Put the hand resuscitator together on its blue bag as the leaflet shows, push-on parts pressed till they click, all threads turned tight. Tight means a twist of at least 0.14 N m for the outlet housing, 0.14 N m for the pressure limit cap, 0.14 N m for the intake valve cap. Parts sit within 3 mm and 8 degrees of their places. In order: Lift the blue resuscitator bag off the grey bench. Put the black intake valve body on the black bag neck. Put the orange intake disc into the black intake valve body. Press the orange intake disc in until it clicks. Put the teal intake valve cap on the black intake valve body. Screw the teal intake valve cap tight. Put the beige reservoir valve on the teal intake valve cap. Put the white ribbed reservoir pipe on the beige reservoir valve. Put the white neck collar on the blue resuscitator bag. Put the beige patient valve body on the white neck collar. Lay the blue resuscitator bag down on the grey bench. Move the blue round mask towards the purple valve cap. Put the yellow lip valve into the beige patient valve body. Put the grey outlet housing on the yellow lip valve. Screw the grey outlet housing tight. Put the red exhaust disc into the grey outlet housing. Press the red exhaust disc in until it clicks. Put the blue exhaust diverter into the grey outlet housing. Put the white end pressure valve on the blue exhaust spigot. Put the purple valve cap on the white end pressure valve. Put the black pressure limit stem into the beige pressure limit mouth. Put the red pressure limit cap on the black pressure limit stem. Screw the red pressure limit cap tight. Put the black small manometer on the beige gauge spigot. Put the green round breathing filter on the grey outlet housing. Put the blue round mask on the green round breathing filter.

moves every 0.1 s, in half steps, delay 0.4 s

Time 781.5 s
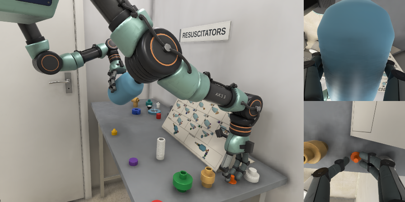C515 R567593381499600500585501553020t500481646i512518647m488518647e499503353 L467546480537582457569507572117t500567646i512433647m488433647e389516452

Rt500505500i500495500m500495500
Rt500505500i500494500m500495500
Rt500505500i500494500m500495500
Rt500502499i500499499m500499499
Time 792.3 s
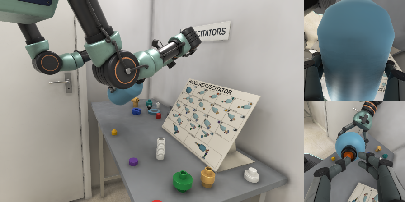C515 R495522460438556555542464583016t500483645i512516647m488516646e475512375 L467546481537582457569507572117t500567646i512433647m488433647e389516453

R484508510t500497502
R483510512
R483510512t500496503
R483512512t500495503
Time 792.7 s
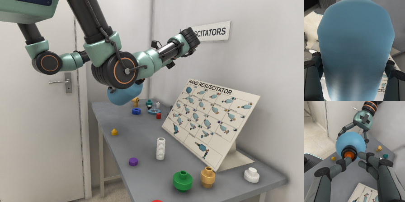C515 R494522460438556555541464583014t500485644i512516647m488516646e475512376 L466547481536583457569507572117t500567646i512433647m488433647e388516453

R481512513
R479512514t500494503
R481512513t500493504
hold
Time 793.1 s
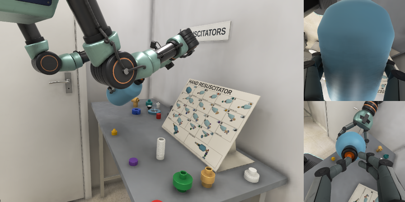C515 R494523461438557555541464584014t500485644i512516647m488516646e474512376 L465547482536583457568508573117t500567646i512433647m488433647e388516453

Rt500492504
R482510510t500492504
R486506507t500489504i500502500m500502500
R502492493t500488504
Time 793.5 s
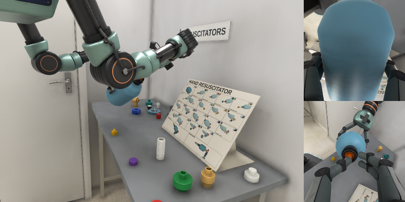C515 R493524462438557554541464584013t500486644i512516647m488516646e473512377 L465548482536583457568508573117t500567646i512433647m488433647e387516454

R519476474t500488504
R520476461
R514482457t500497501
R505492471t500505498
R500496487t500507498
Rt500506498
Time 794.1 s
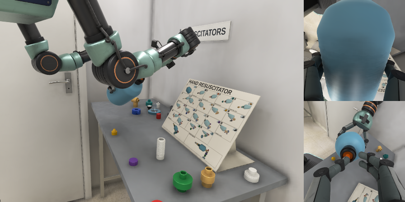C515 R495521460438556555541464584023t500478647i512518647m488518646e476512375 L466546481537582457569507572117t500567646i512433647m488433647e388516453

hold
hold
hold
hold
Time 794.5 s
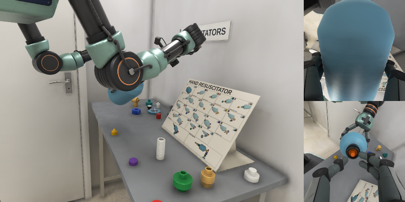C515 R497519454439556556542464583023t500478647i512518647m488518646e478512370 L467546480537582457569507572117t500567646i512433647m488433647e389516452

R499496496
hold
R499498498
hold
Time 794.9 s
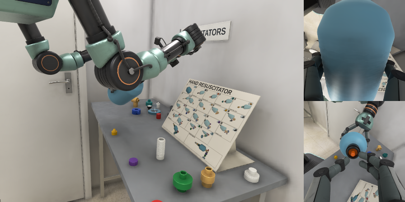C515 R497520454438556556542464583020t500481646i512518647m488518646e478512370 L467546480537582457569507572117t500567646i512433647m488433647e389516452

hold
R511498483497502497500t500492500i500508500m500508501 L482496498500498500500
R524502466494506489500t500484500i500517500m500516501 L463496498500496500500
R532522446488514477500t500477500i500523500m500523500 L445498494500496500500
R530548434482522466500 L437494490499496498500
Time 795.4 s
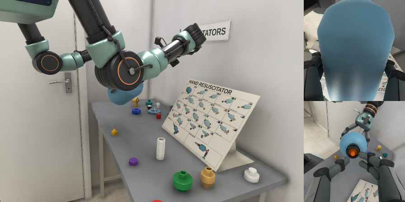C515 R498519454438556556542464583020t500481646i512518647m488518646e478512370 L467546480537582457569507572117t500567646i512433647m488433647e389516452

R528566422477528457500 L433492485
R527570414474530450500 L435490483
R528558405472528444500 L438488480
R531544396472528440500 L439486477
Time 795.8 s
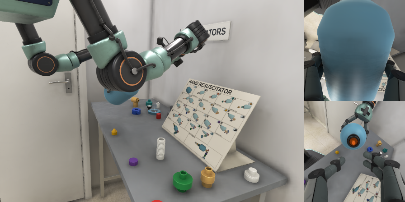C515 R503522448446563556543464583048t500466646i512532647m488532647e480513364 L461546480538582458568507573117t500567646i512433647m488433647e383518452

R531518389476526437500 L441484472
R528498388478524438500 L443482469498504501500
R521480410482518449500 L455484474
R513478436487512462500 L468488482
